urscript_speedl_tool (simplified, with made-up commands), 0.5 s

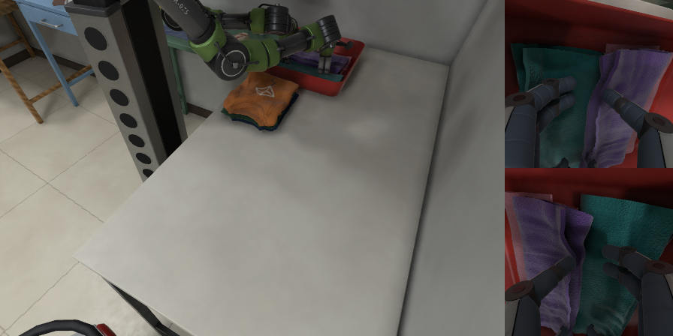R 278 600 1033, 16 94 30, -25 34 -91, 31, tips 0 -24 146, 12 24 146, -12 24 147. L 147 600 1108, 16 94 30, 44 -34 83, 31, tips 0 25 145, 12 -23 146, -12 -23 146. Base. Camera 659, 0 76 65, 100 0 0

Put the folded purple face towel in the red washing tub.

right: speedl(in_tool([-0.003, 0.013, -0.007, -0.07, 0.00, 0.00]), a=5)
right: rq_move(192)
right: set_thumb([0.000, 0.000, 0.000])
right: set_index([0.000, 0.000, 0.000])
right: set_middle([0.000, 0.000, 0.000])
left: speedl(in_tool([0.001, -0.014, -0.008, 0.07, 0.00, 0.00]), a=5)
left: rq_move(193)
left: set_thumb([0.000, 0.000, 0.000])
left: set_index([0.000, 0.000, 0.000])
left: set_middle([0.000, 0.000, 0.000])
set_base([0.000, 0.000, 0.000])
